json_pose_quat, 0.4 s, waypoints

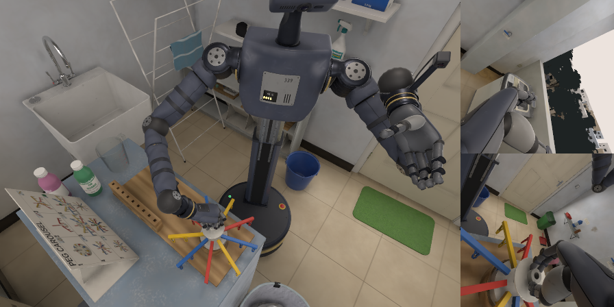R 503 -151 152, 14 17 -97, -49 87 8, 20, tips 12 28 123, 24 62 125, 6 65 126, -10 43 56, -22 42 51. L 515 246 656, 85 -52 4, -50 -80 34, 96, tips 15 12 123, 21 -106 124, 4 -106 125, -13 -107 122, -28 -104 102. Base. Camera 877 -25 1003, -64 -12 -76, -21 98 2
{"right": {"position": [0.503, -0.151, 0.152], "rotation": [0.090, -0.250, 0.962, 0.067], "gripper": 0.020, "thumb": [0.012, 0.028, 0.123], "index": [0.024, 0.062, 0.125], "middle": [0.006, 0.065, 0.126], "ring": [-0.010, 0.043, 0.056], "little": [-0.022, 0.042, 0.051]}, "left": {"position": [0.515, 0.246, 0.656], "rotation": [0.309, 0.691, -0.071, 0.650], "gripper": 0.096, "thumb": [0.015, 0.012, 0.123], "index": [0.021, -0.106, 0.124], "middle": [0.004, -0.106, 0.125], "ring": [-0.013, -0.107, 0.122], "little": [-0.028, -0.104, 0.102]}, "base": [0.000, 0.000, 0.000]}

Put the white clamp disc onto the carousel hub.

{"right": {"position": [0.503, -0.151, 0.140], "rotation": [0.091, -0.250, 0.962, 0.068], "gripper": 0.005, "thumb": [0.013, 0.041, 0.120], "index": [0.023, 0.056, 0.123], "middle": [0.006, 0.058, 0.123], "little": [-0.021, 0.042, 0.051]}, "left": {"position": [0.516, 0.247, 0.657]}}
